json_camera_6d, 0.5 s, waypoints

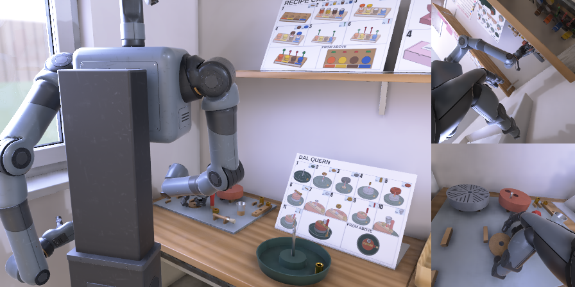R -89 262 1503, -17 82 55, 93 -5 36, 37, tips 17 10 114, 27 83 115, 6 43 75, -13 40 67. L -469 241 1172, -11 -53 84, -97 22 1, 96, tips 17 13 122, 29 -106 123, 6 -107 125, -18 -107 121. Base. Camera 614, 0 -97 -23
{"right": {"position": [-0.089, 0.262, 1.503], "rotation": [-0.324, -0.573, 0.753, 0.931, -0.054, 0.360], "gripper": 0.037, "thumb": [0.017, 0.010, 0.114], "index": [0.027, 0.083, 0.115], "middle": [0.006, 0.043, 0.075], "ring": [-0.013, 0.040, 0.067]}, "left": {"position": [-0.469, 0.241, 1.172], "rotation": [0.194, 0.820, 0.538, -0.975, 0.224, 0.009], "gripper": 0.096, "thumb": [0.017, 0.013, 0.122], "index": [0.029, -0.106, 0.123], "middle": [0.006, -0.107, 0.125], "ring": [-0.018, -0.107, 0.121]}, "base": [0.000, 0.000, 0.000]}

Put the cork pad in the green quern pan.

{"right": {"position": [-0.088, 0.266, 1.504], "rotation": [-0.324, -0.572, 0.753, 0.931, -0.053, 0.360], "gripper": 0.037, "thumb": [0.017, 0.010, 0.114], "index": [0.027, 0.083, 0.115], "middle": [0.006, 0.043, 0.075], "ring": [-0.013, 0.040, 0.067]}, "left": {"position": [-0.469, 0.241, 1.172], "rotation": [0.194, 0.820, 0.538, -0.975, 0.224, 0.009], "gripper": 0.096, "thumb": [0.017, 0.013, 0.122], "index": [0.029, -0.106, 0.124], "middle": [0.006, -0.107, 0.125], "ring": [-0.018, -0.107, 0.121]}, "base": [0.000, 0.000, 0.000]}
